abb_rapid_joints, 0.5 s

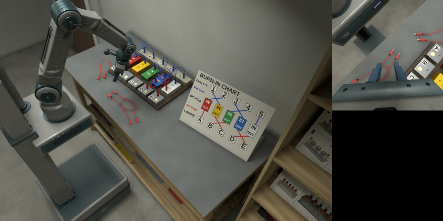R joints 30 22 21 121 6 59 28, 396 -29 176, -31 27 -91, 66 75 0, 34. Torso joints 540. Base. Camera -138 -1042 1164, 44 49 -75, 74 -67 -1
MoveAbsJ [30.3,21.8,20.8,121.4,5.8,58.8,27.9], vmax, fine, tool0;
g_MoveTo 33.9;
Set_torso [539.8];
Set_base [0.0,0.0,0.0];

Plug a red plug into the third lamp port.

MoveAbsJ [37.8,35.1,20.1,126.2,24.0,52.5,27.5], vmax, fine, tool0;
